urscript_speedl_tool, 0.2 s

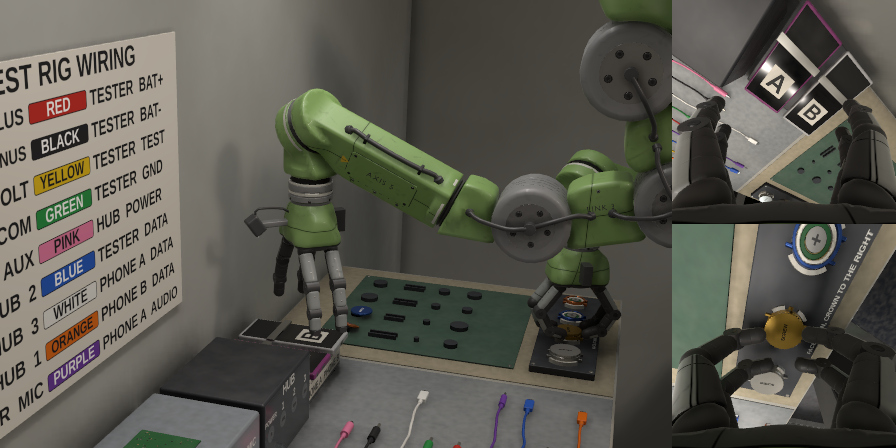R 382 586 1374, 0 100 0, 100 0 3, 35, tips 19 -25 131, 18 26 131, -18 19 129, -18 -20 129. L -27 479 1218, 0 100 1, -37 -1 93, 126, tips 18 74 147, 18 -74 147, -18 -74 147, -18 74 147. Base. Camera 1412, 1 29 96, 100 -2 0

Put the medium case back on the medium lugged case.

speedl(in_tool([0.011, -0.031, 0.000, -0.04, -0.01, 1.99]), a=5) # right
rq_move(216) # right
set_thumb([0.000, 0.000, 0.000]) # right
set_index([0.000, 0.000, 0.000]) # right
set_middle([0.000, 0.000, 0.000]) # right
set_ring([0.000, 0.000, 0.000]) # right
speedl(in_tool([0.000, 0.000, 0.000, 0.00, 0.00, 0.00]), a=5) # left
rq_move(0) # left
set_thumb([0.000, 0.000, 0.000]) # left
set_index([0.000, 0.000, 0.000]) # left
set_middle([0.000, 0.000, 0.000]) # left
set_ring([0.000, 0.000, 0.000]) # left
set_base([0.000, 0.000, 0.00])
